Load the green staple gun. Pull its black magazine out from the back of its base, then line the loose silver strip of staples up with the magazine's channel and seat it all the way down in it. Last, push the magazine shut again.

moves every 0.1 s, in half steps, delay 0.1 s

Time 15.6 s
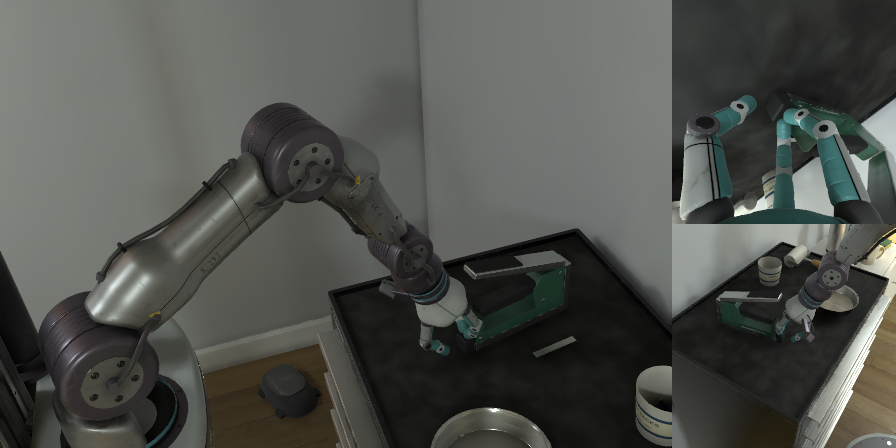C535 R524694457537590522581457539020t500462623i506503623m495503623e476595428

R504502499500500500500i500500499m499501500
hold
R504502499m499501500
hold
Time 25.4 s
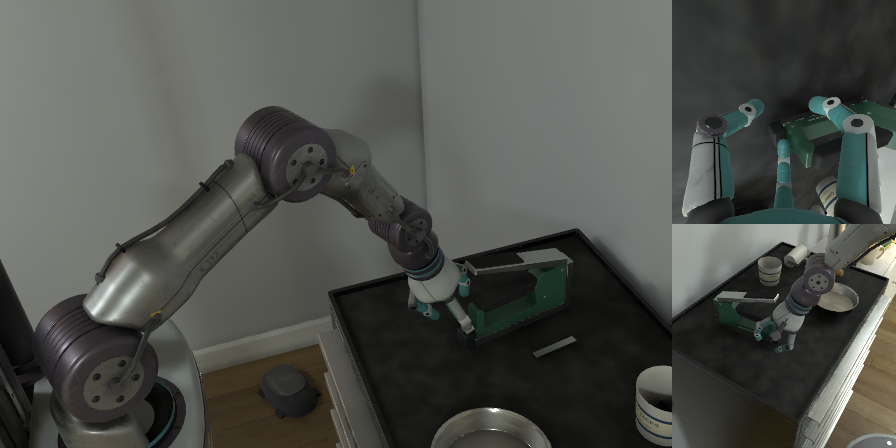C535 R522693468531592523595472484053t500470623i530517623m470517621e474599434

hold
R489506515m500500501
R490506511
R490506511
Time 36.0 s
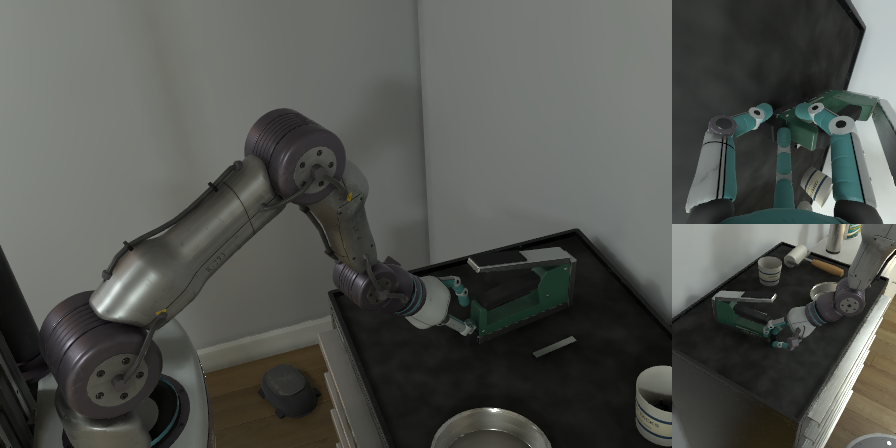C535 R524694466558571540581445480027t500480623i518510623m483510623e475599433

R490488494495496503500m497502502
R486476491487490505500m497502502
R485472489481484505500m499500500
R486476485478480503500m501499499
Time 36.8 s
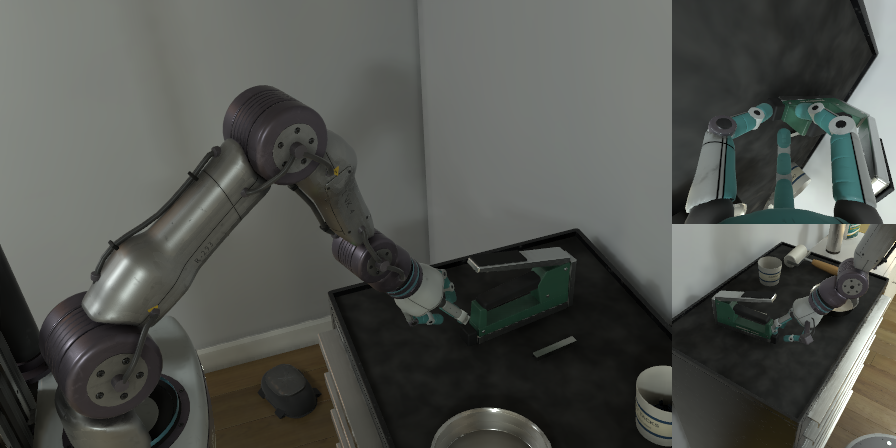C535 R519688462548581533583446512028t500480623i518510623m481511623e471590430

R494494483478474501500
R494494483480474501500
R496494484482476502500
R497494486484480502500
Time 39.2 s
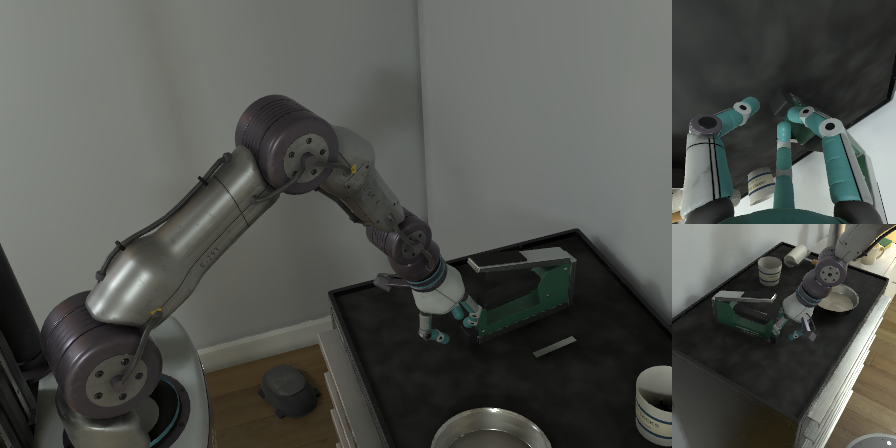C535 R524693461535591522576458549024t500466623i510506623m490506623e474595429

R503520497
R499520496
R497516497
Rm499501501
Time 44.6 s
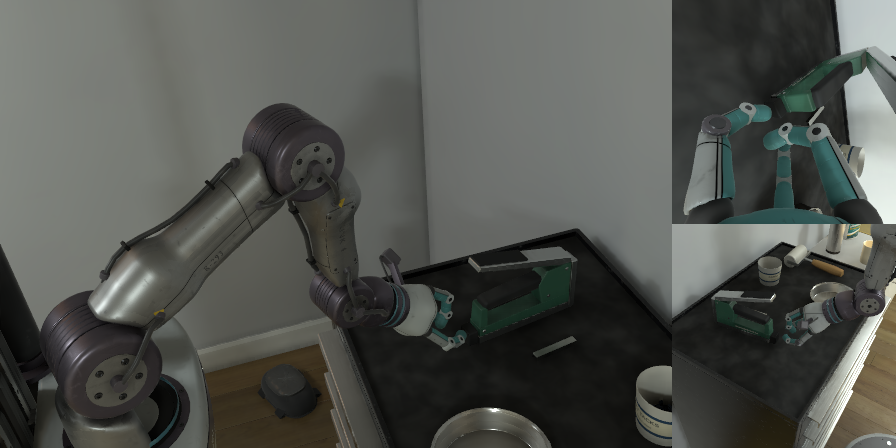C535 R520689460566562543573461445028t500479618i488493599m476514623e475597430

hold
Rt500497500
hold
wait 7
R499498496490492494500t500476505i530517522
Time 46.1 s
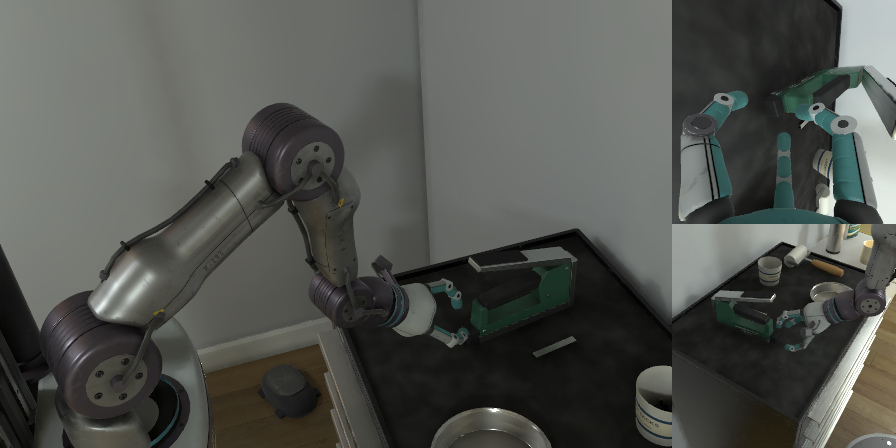C535 R520689460565563542576441472054t500452624i522513623m476514623e475596430

R499496496448452473500t500498500
R499498496448450473500t500508499
R497498497448448471500t500513500
R497496497448448471500t500513500
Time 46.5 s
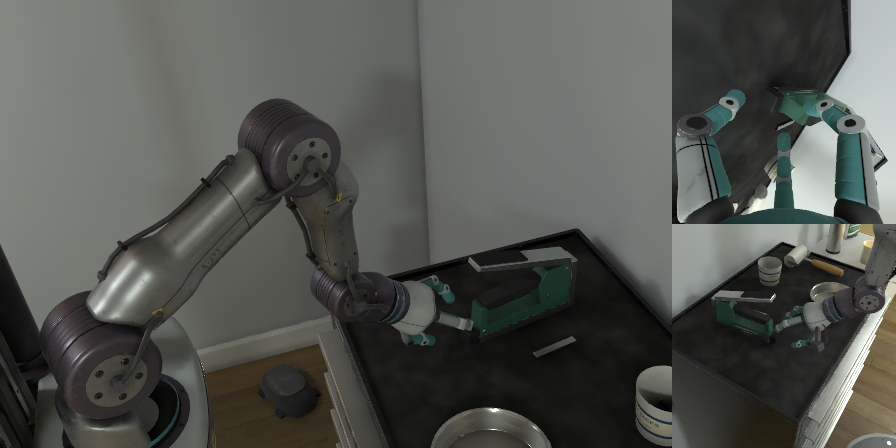C535 R519689459563566541565427519055t500454623i525514623m476514623e474595430

R497496497450448473500t500512500
R497496495450448473500t500503500i499499500m501500500
R499498494450448473500t500506498i491495497m509495497
R499498496451448475500t500505500i501500500m499500500
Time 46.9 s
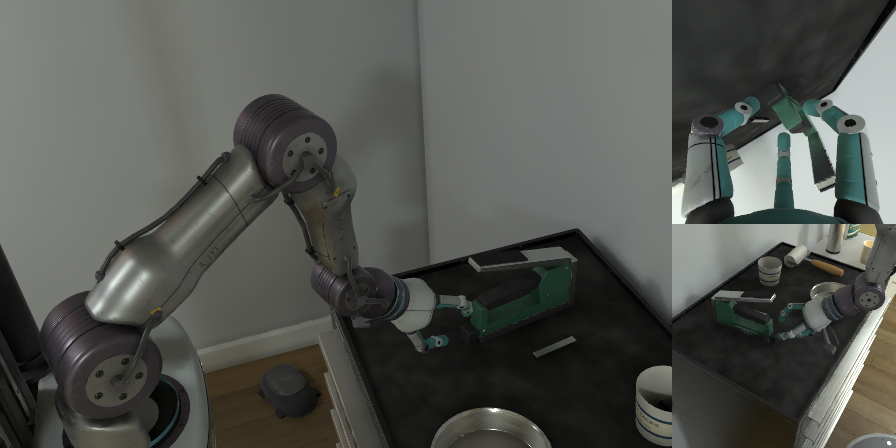C535 R519688459561569540533433566047t500465624i524514623m476514623e473593430

R499496496453450476500t500507499i495497498m505497498
R497496497460456481500t500503500i505503501m495503501
R499498496469464483500t500501500
R499498496478474487500
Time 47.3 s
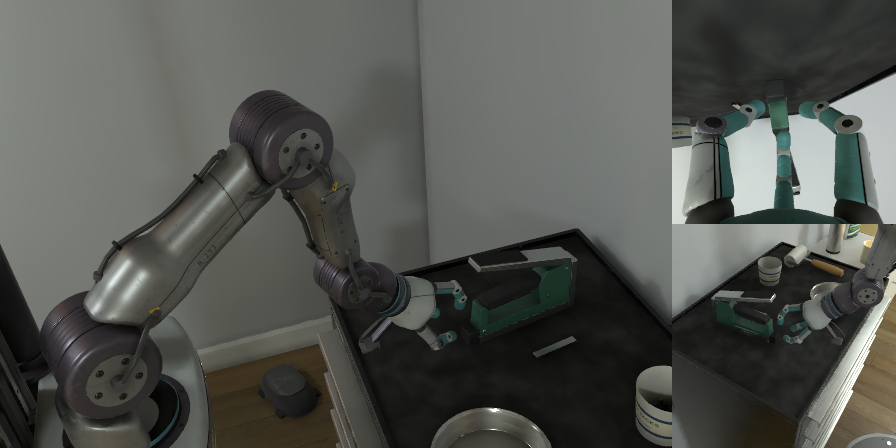C535 R518688459558572538495456590039t500472623i522513622m478513622e472592429

R499500496484482492500
R499500496491490496500
hold
hold
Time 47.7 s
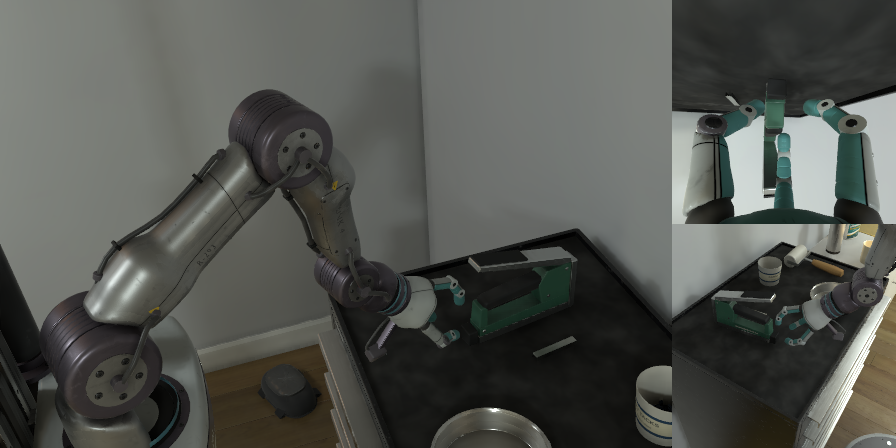C535 R518688459558572538482466592044t500471623i525515623m475514623e472592429

Rt500493500i499500500m507496500
Rm508495501
Rm516491493
Rm516491492
Rt500499500m516491491
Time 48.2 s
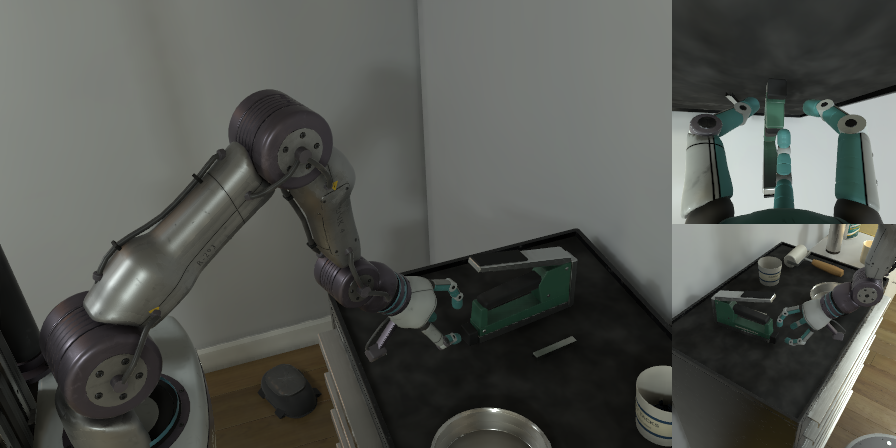C535 R518688459558572538482466592042t500465623i525514623m483510623e472592429

Rm514492490
Rm513492488
Rm512493487
Rm511494488
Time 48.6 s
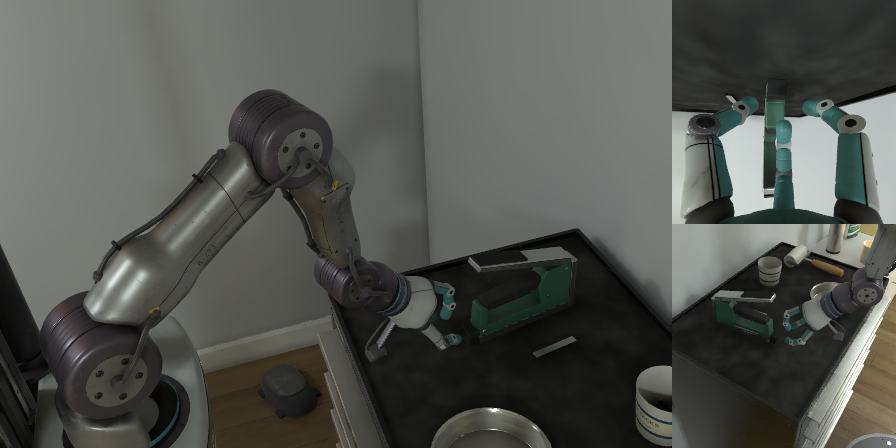C535 R518688459558572538482465592030t500464623i525514623m501499610e472592429

hold
hold
R503504497
R506508499
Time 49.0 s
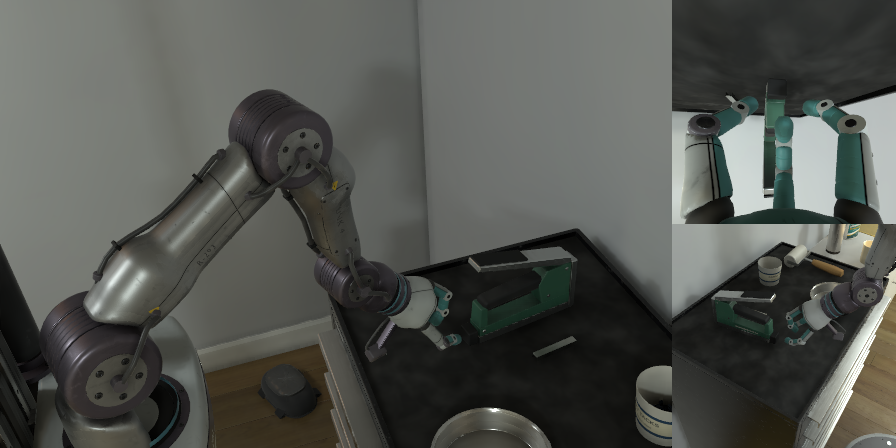C535 R518688459558572538482465592038t500464623i525514623m511494599e472592429

R508510500t500502499
R508512500t500504498
R506512499t500505497
R506512499t500505497
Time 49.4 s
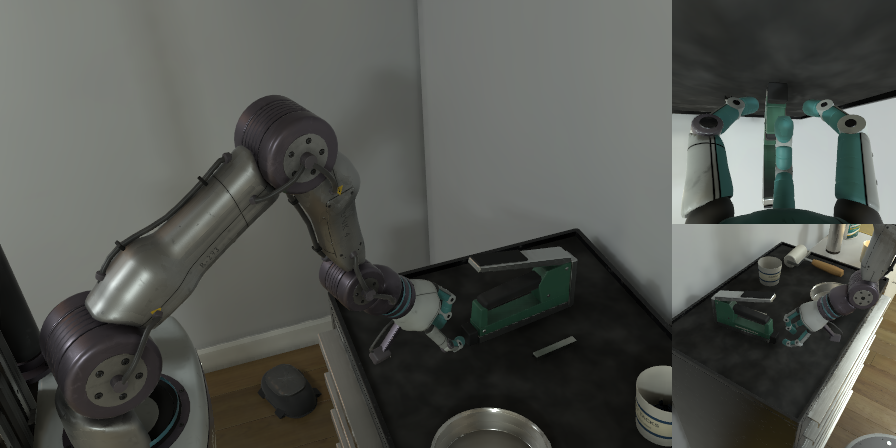C535 R520691460558572538483466592037t500466622i525514623m512493599e474594430

R508510498
R508510498t500503498
R504506499
hold
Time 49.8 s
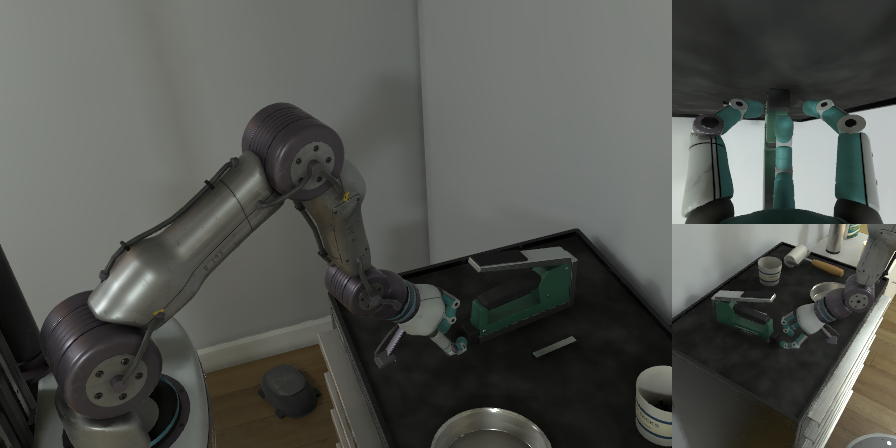C535 R521693460558572538483466592034t500471619i525514623m512493599e475597430

hold
hold
R508504498506506501500
R516508500511512502500
R523510503511512502500
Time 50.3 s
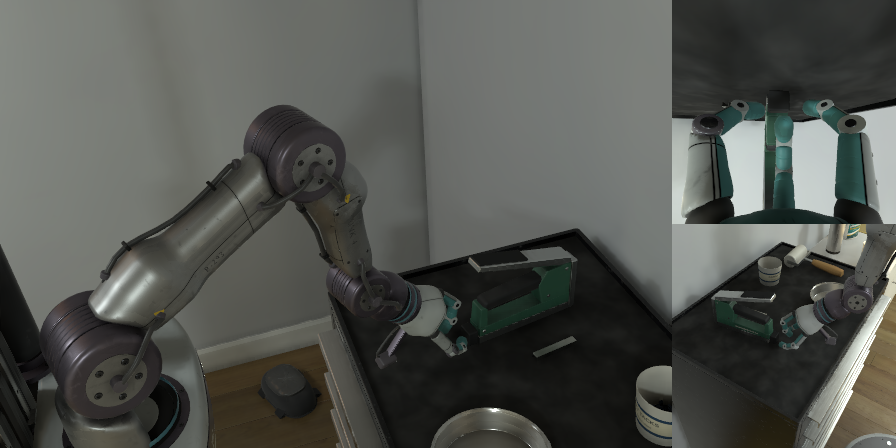C535 R522694461559572538484464592033t500472618i525514623m512493599e476598431

R524510505511510502500
R522508505506506501500
R517504504
R510500500
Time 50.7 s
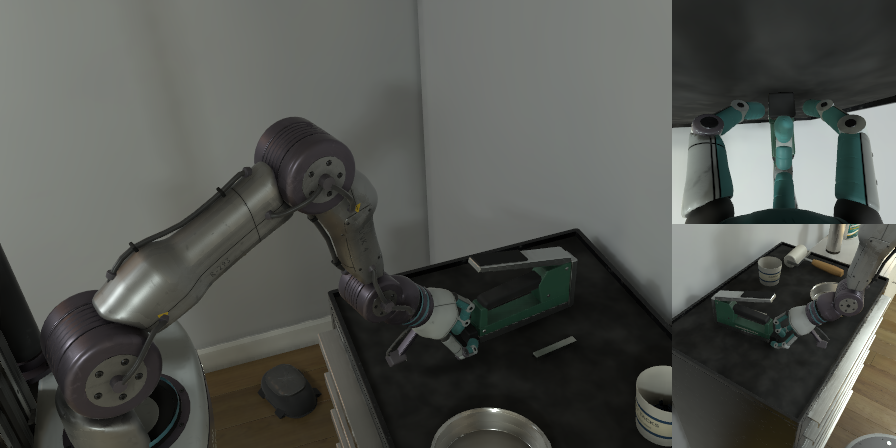C535 R527696462561570538492458590033t500472618i525514623m512493599e477602431

hold
hold
R500498498
Rt500494501i492496500
Rt500511499i493496502
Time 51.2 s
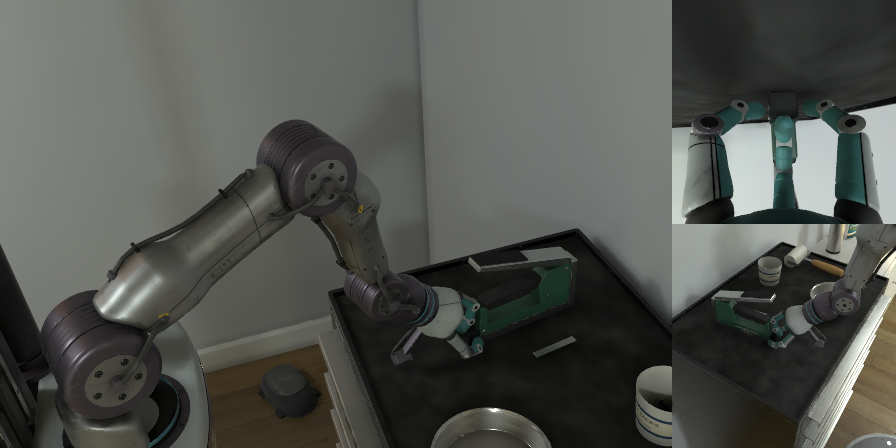C535 R529696463561570538492458590033t500472618i525514623m512493599e478602431

Rt500513503i493496502
Ri492496501
Rt500514501i491495500
Rt500517498i492495500
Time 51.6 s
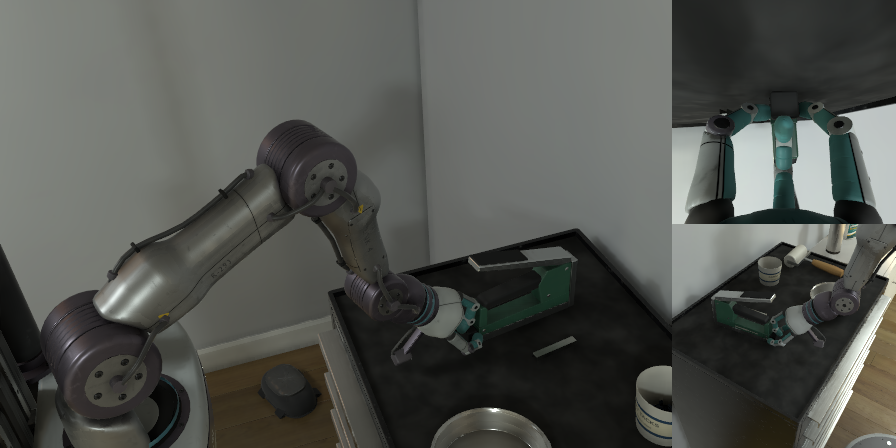C535 R529696463561570538492458590023t500480621i519511625m512493599e478602431

Rt500520494i491495500
Rt500524489i488493498
Rt500524489
R500502498500500500500t500523488
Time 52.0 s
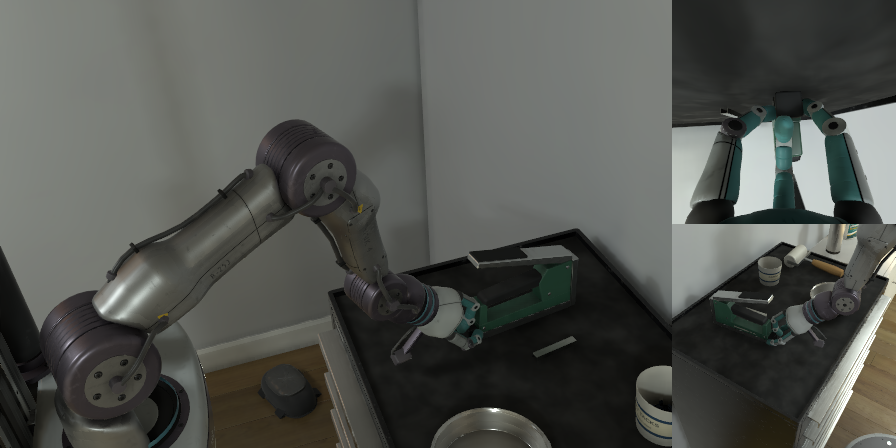C535 R529696463561570538492458590021t500487623i522513629m512493599e478602431

Rt500523487
hold
hold
Rt500490504i499500500
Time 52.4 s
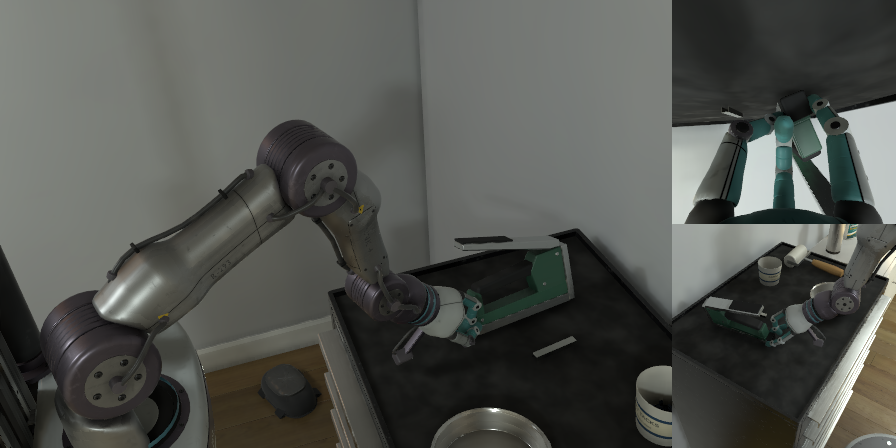C535 R529696462561569538492457590019t500498620i529517631m512493599e478602431

Rt500486502
Rt500487501
Rt500487500
Rt500488499
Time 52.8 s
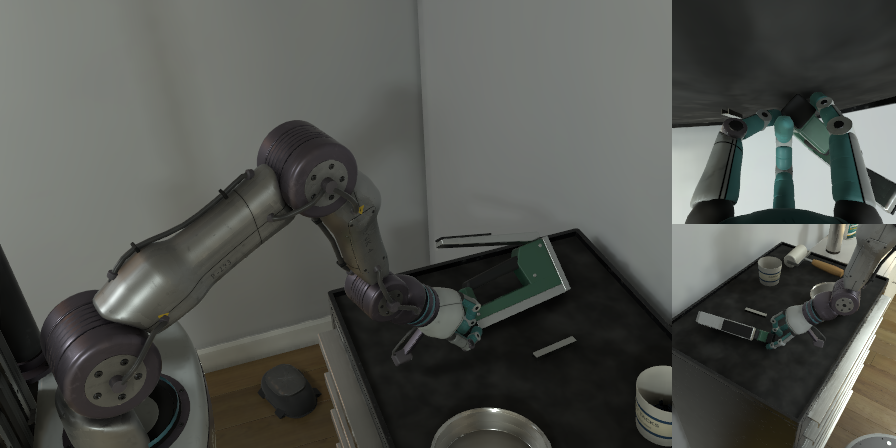C535 R529697463561570538492458590027t500489620i531518631m512493599e478603431

Rt500486500
Rt500492501
Rt500498501
Rt500502501
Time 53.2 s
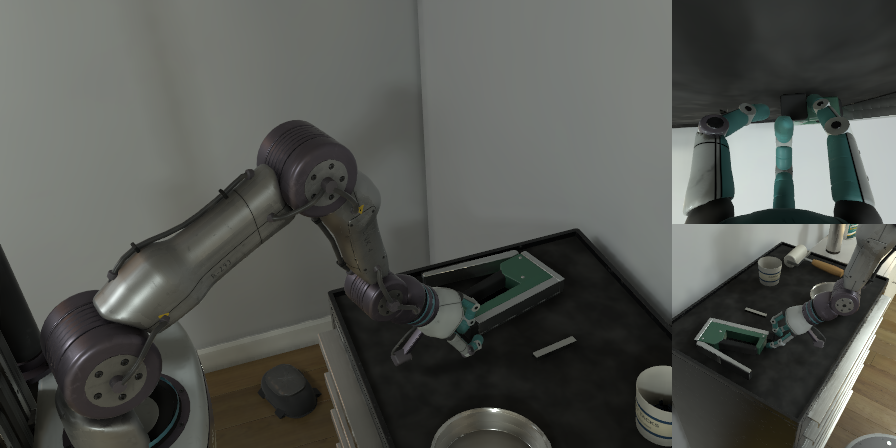C535 R529697463561570538492458590034t500476620i529517631m512493599e478602431

Rt500503500
R499498496
Rt500501500
R497496497t500500501
R490490494t500499501
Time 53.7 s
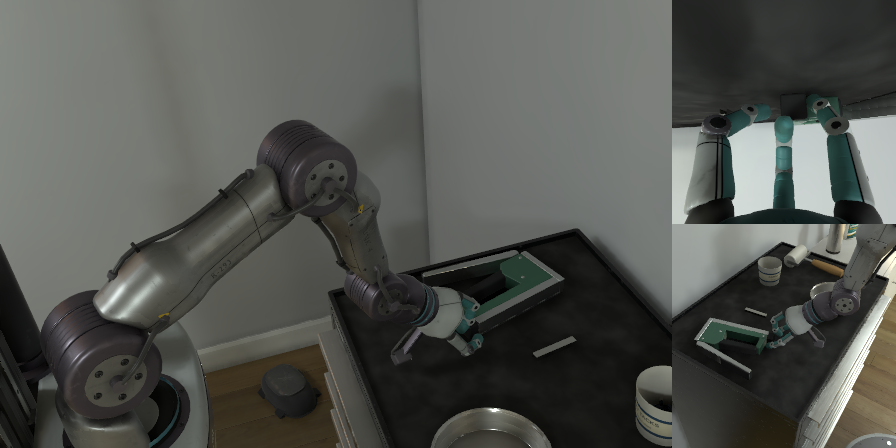C535 R529697463561570538492458590032t500478620i529516631m512493599e478602431

R484480492501500504500
R484464492501508514500
R488450493504516524500
R494460493512530532500
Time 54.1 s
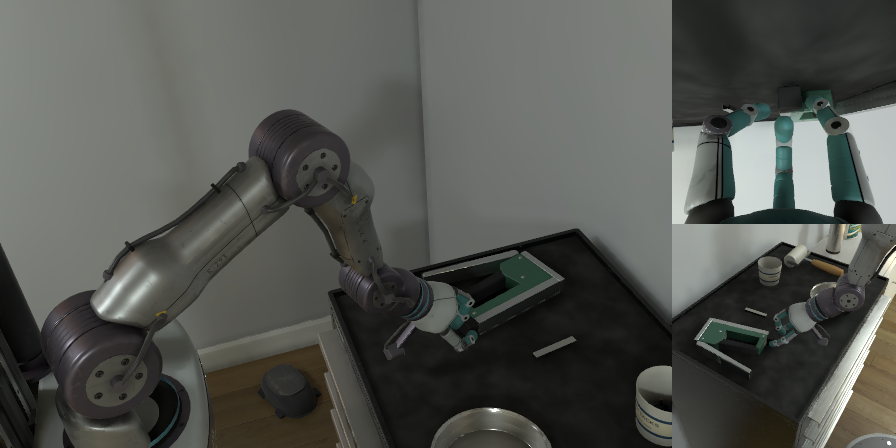C535 R526692462558572537496457590033t500477621i529516631m512493599e476597430

R499478496521544536500t500499501
R503490497523554538500t500498501
R504496499525558537500
R506498499525562537500t500499501
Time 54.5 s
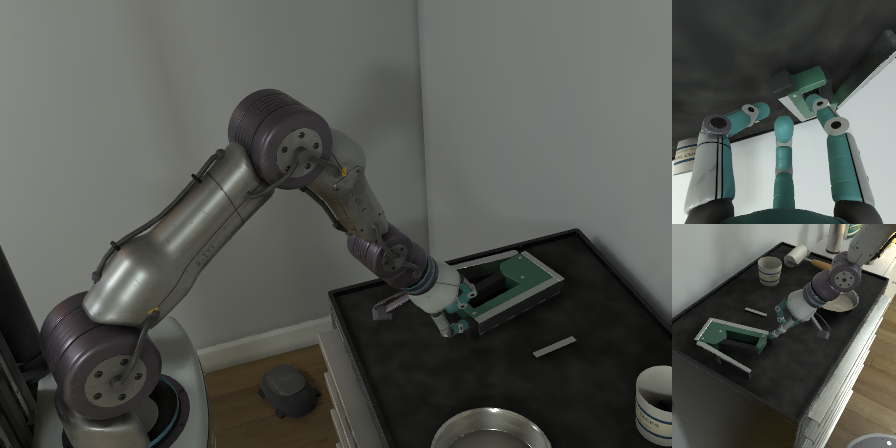C535 R525687462549582531534450580033t500476622i529516631m512493599e472591428

R504500499523562536500
R503500497520564534500
R504500499518566533500
R504500499518566531500
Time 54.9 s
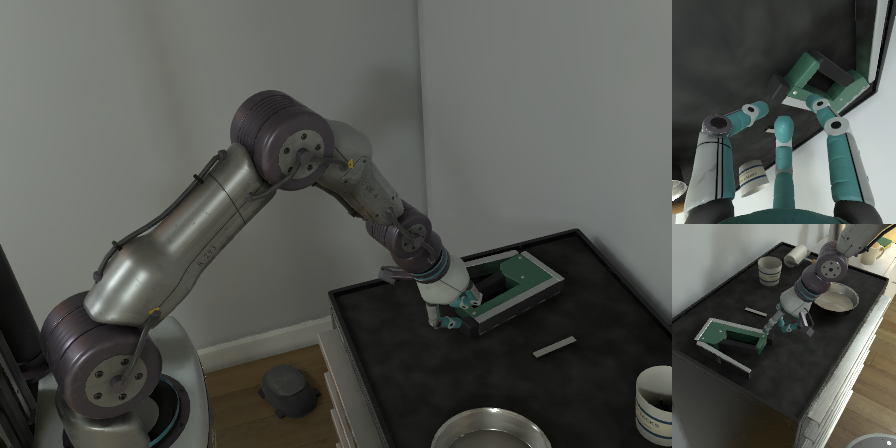C535 R526687462537590524581456539034t500475623i529516631m512493599e473592428

R504500499515566529500
R504500499513568530500
R504500499511570528500
R504500499510570526500
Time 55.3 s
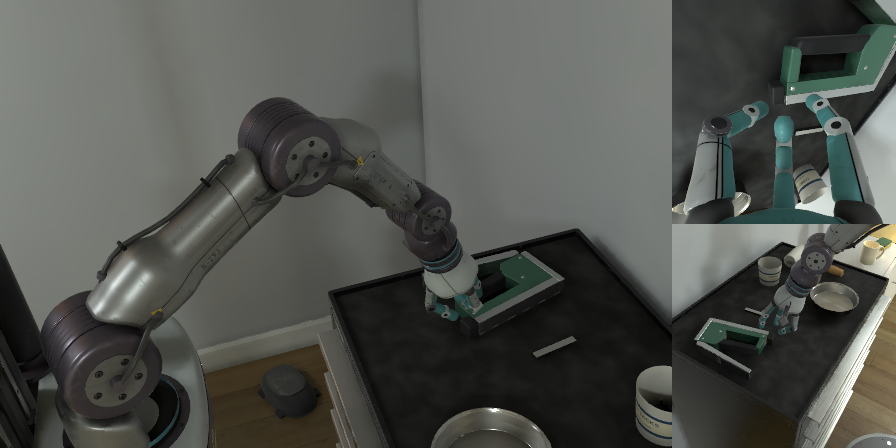C535 R527687462528594518596472495034t500475623i528516631m512493599e475595429

R503500497508570525500
R503500497506570523500
R503500497503566522500
R504500499502558518500
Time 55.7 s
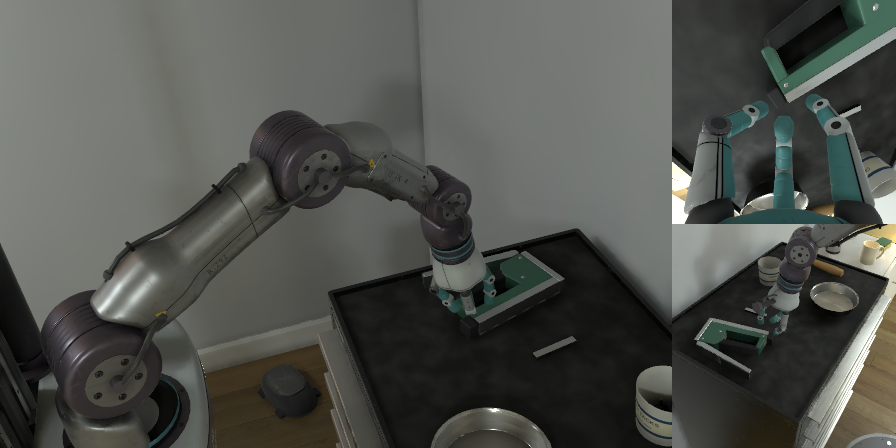C535 R527688462517598511583491446034t500475623i528516631m512493599e477600430

R502500500501548514500
R501500498500534508500
R499500496499522506500
R499498496500512502500
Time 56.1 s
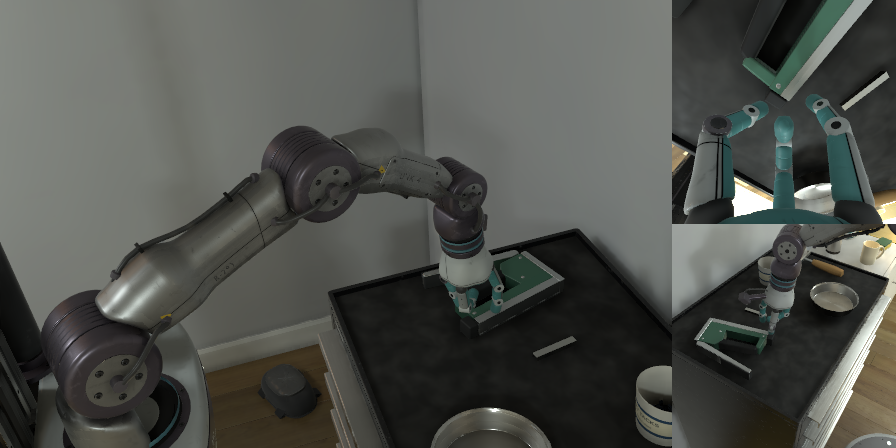C535 R528688462510599506559499419034t500475623i528516631m512493599e479605431

hold
R500498498500500500500
hold
hold
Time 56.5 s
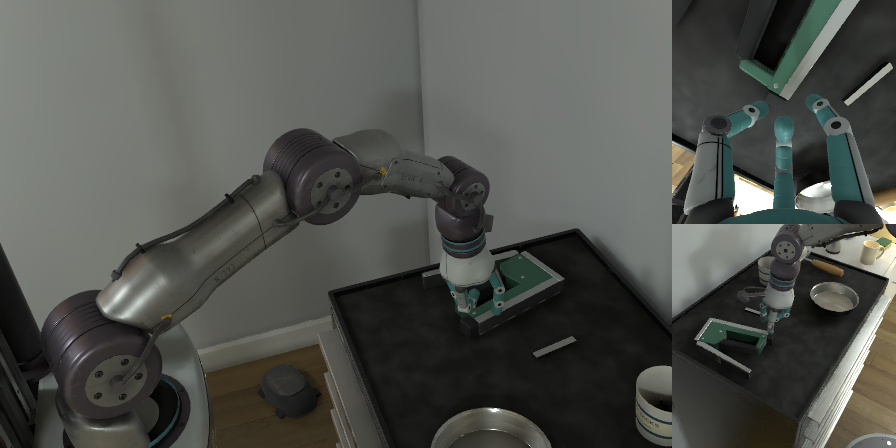C535 R528688462509599505555500416034t500475623i528516631m512493599e479606432

hold
hold
R498498499
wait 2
R497498497
hold
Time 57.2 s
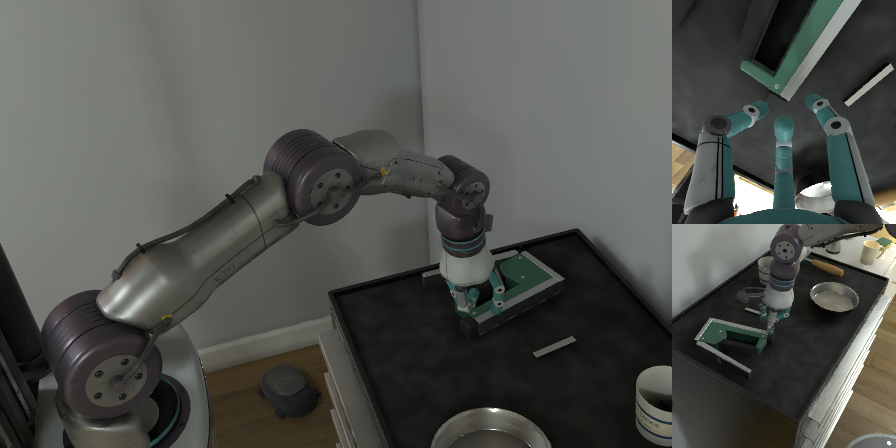C535 R528688462509599505555500416034t500475623i528516631m512493599e479606432

hold
Rt500479500i498499498m494503509
Rt500478500i481489496m493504511
Ri482489495m493504510
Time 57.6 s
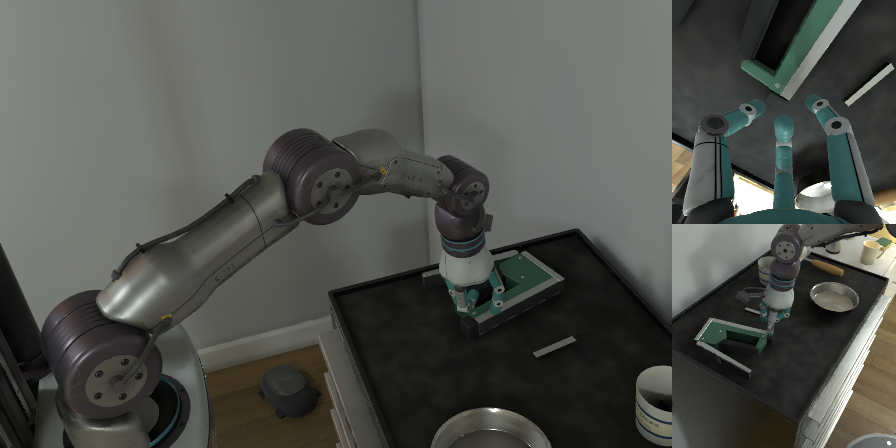C535 R528688462509599505555500416038t500461624i524514629m508495605e479606432

Ri482490494m494503508
Ri489493495m495503507
Ri493496496m496502506
Rm496502506
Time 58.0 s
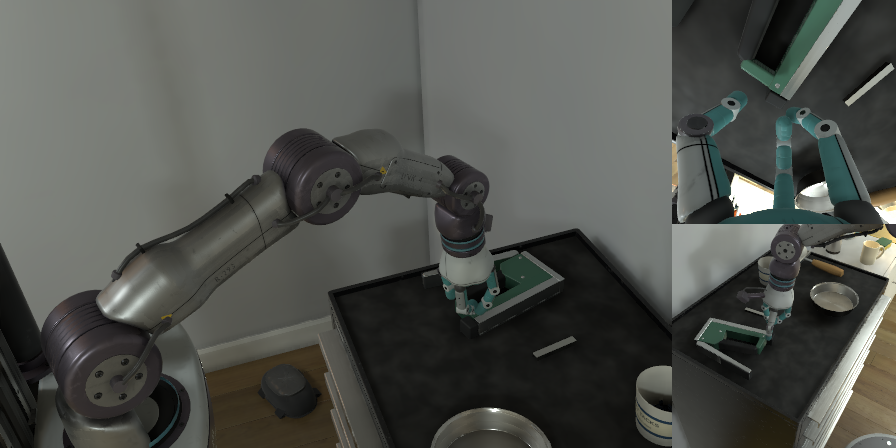C535 R528688462509599505555500416025t500453623i507504624m503498613e479606432

Rm496502506
Rm495503506
Rm494503506
Rm494504506
hold
Ri498499500m497502503
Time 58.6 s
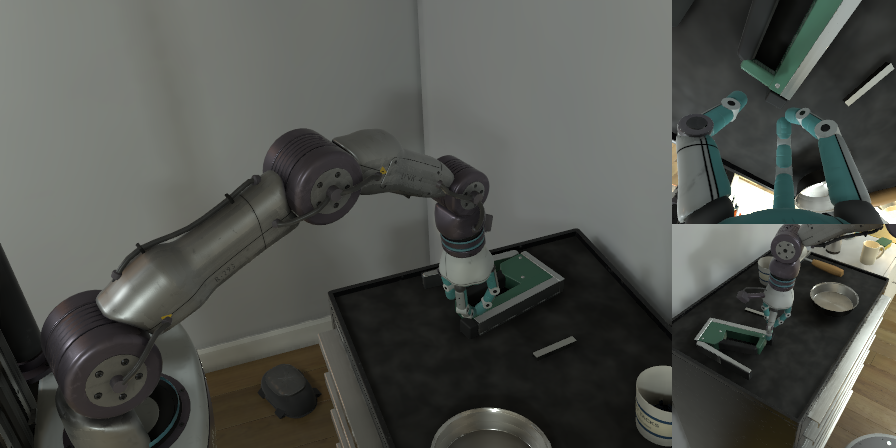C535 R528688462509599505555500416026t500453623i507504623m496502622e479606432

Ri499499500
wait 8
R505514495
R510530491500498500500
R508534492
R505530495
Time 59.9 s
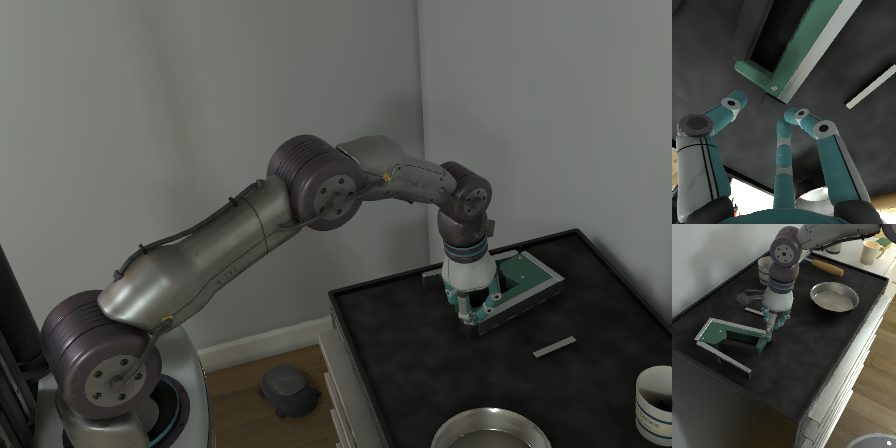C535 R529692462508600505556499417027t500453623i507504624m494503623e481610432

R501524496
R499520496
R499510496
hold
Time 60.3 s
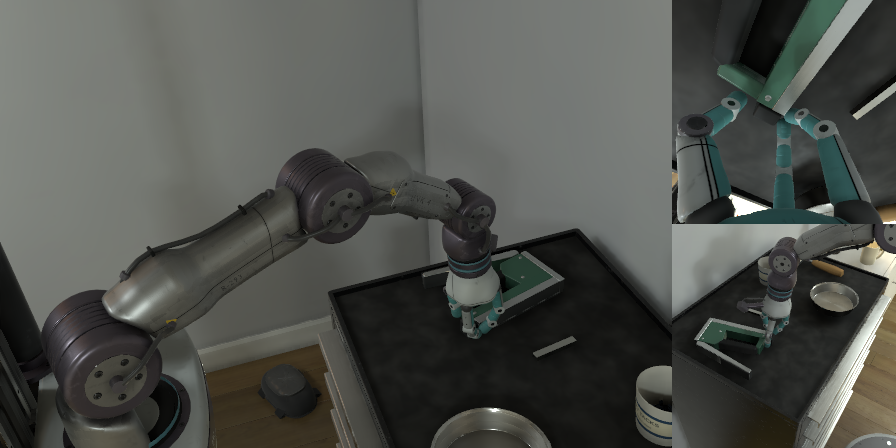C535 R530697461508600505556499417027t500453623i507504624m494503623e481613432

hold
R498498499t500511500
Rt500520501
Rt500513504
Rt500512503
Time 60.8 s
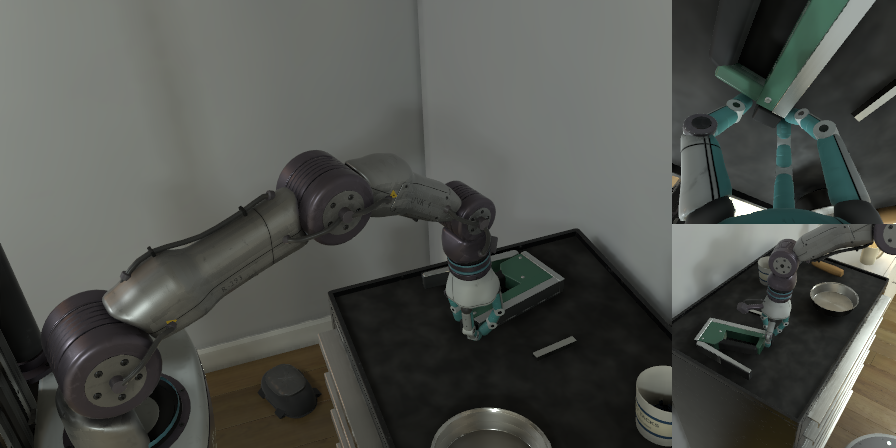C535 R530697462509599505555499417021t500462624i507504624m494503623e481613432

Rt500510503
Rt500512502i498499498m500500499
Rt500515501i497498498
Rt500517499i496498497m501499498
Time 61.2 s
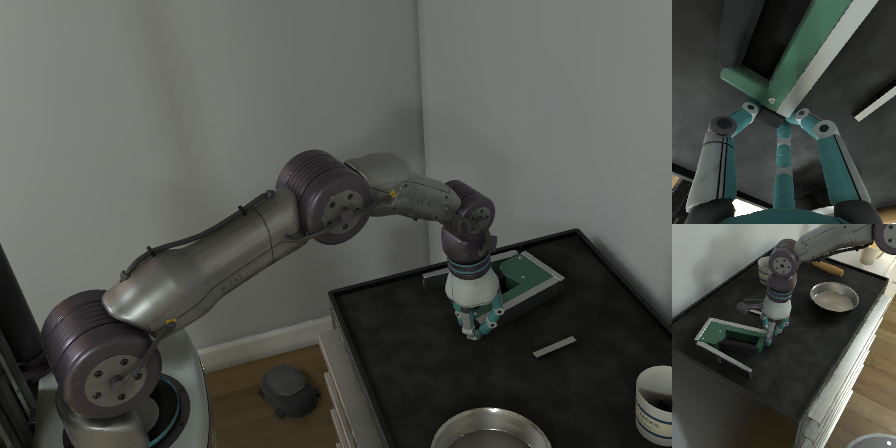C535 R530697462509599505555499417018t500469629i507504624m493504624e481613432

Ri494497496m502499498
Ri493496496m503498498
Rt500515497i491495495m505497498
hold
Rt500524492i498499499m502499500
Rt500533488i497498499m502499500
Ri496497499m503498500
R501500494i493496497m505497498
Ri491495496m506496497
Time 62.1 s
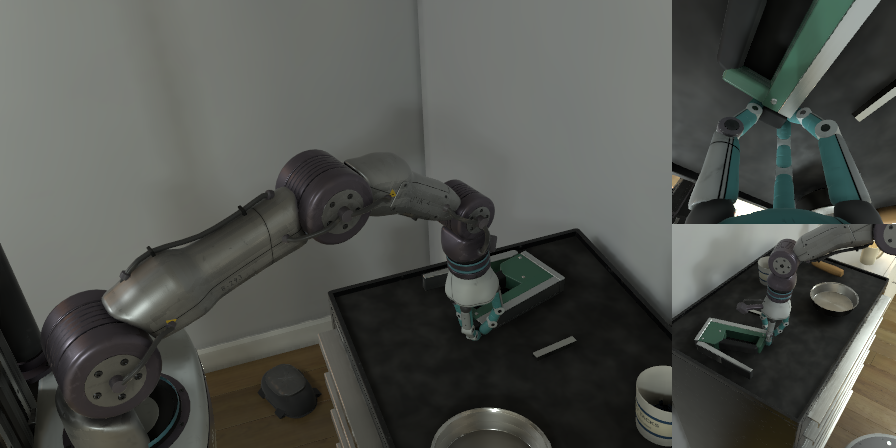C535 R530697462509599505555499417017t500471630i508505624m493504624e481613432

Rt500531489i489494494m507496495
Ri488493492m508495494
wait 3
R499504494
R497506495
R496508493
R496510493
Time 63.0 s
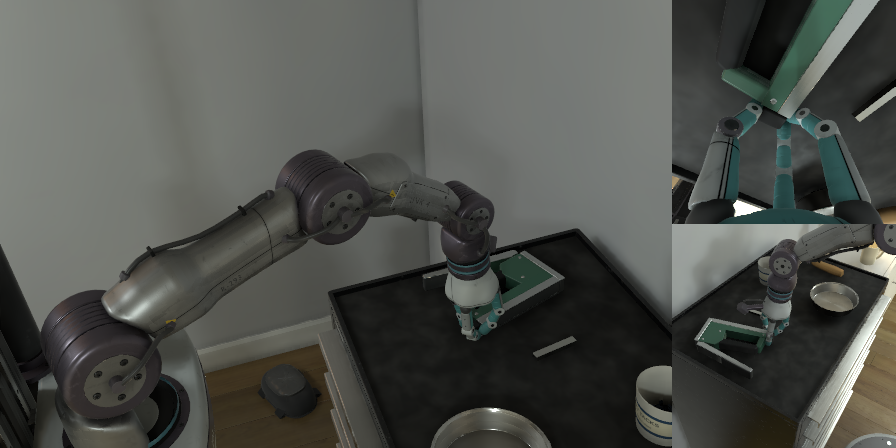C535 R530697462509599505555499417016t500471630i507504624m493504623e481613432

R498510492
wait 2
R496512493
R492512492
R489512490
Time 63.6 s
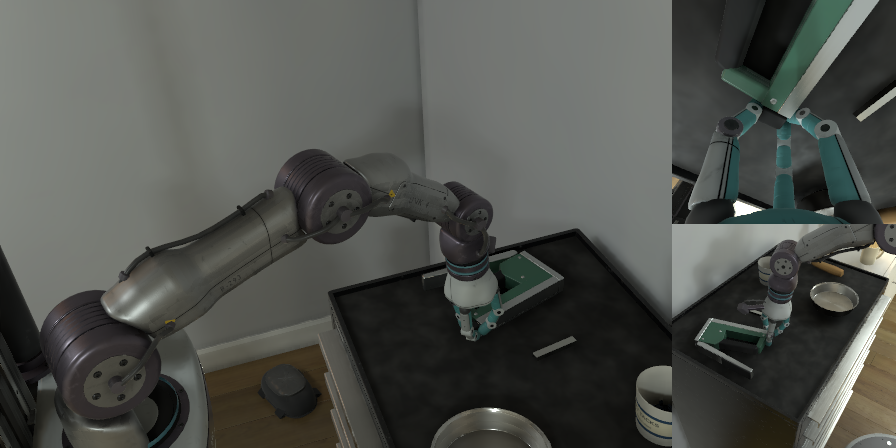C535 R529698462509599506555500417016t500471630i507504624m493504623e481613432

R491512490
R491512490
hold
hold
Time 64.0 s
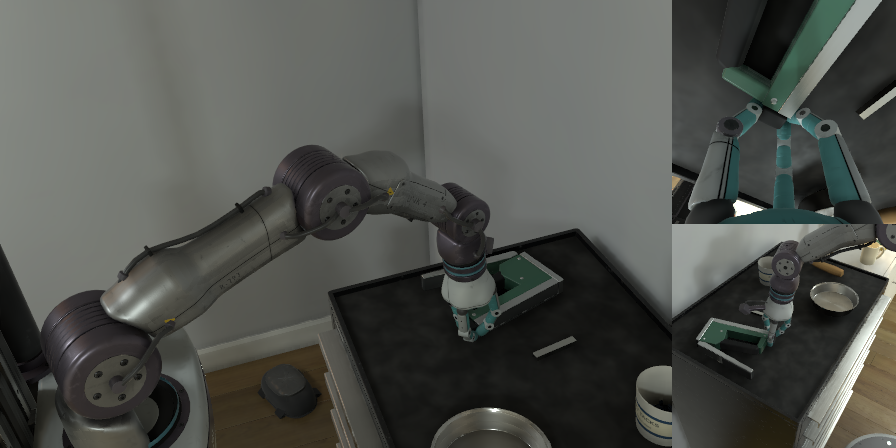C535 R528698461509599506555500416016t500471630i507504624m494504623e481611432

hold
R496516491
R496518491
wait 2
R494518491
R491518490
R489518488
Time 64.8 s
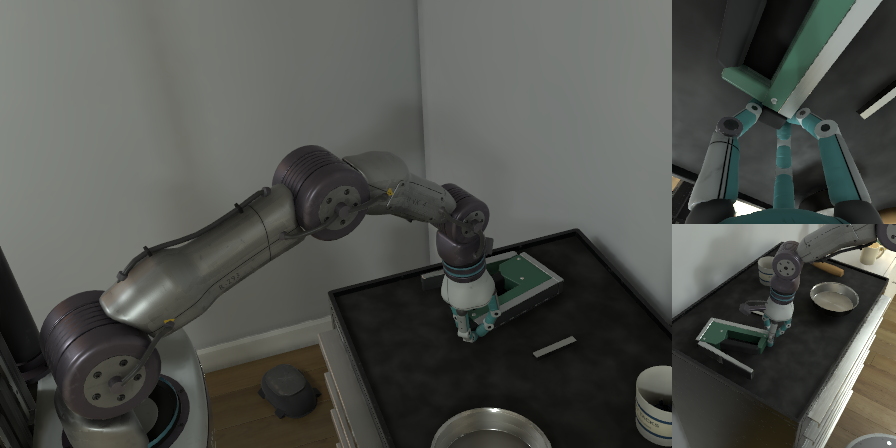C535 R528698461510599506555500416016t500471630i507504623m494504622e481611432

R502498500500500500500i498499500m500500501
Ri496498499m500500502
Ri495497499m502499502
Ri492496497m503498501
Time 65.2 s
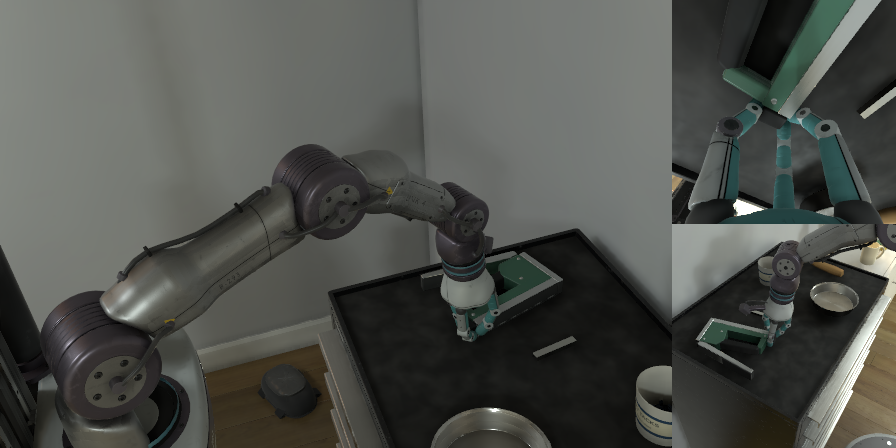C535 R528698462510599506554500416017t500471630i508505624m493504624e481611432

R499502494i490494495m505497499
R491502490i489493494m506496497
R477502483
R465502473
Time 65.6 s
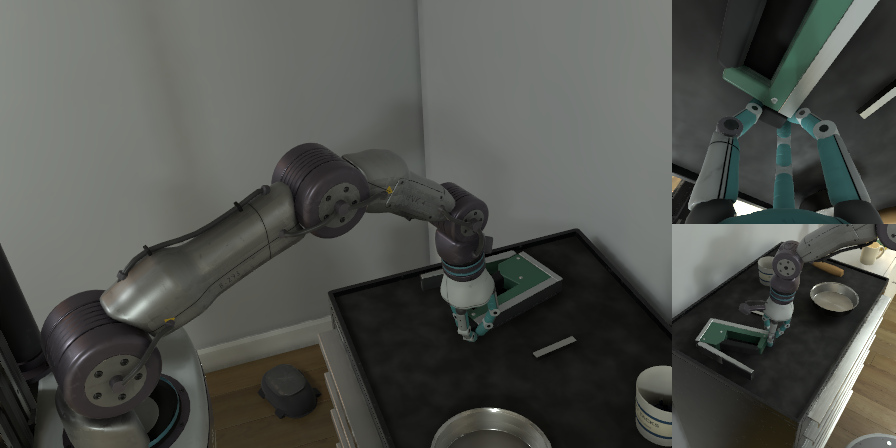C535 R527698461510599506555500416017t500471630i508504625m493504625e480609432

R458502469
R455502467
R456502469
R456500469
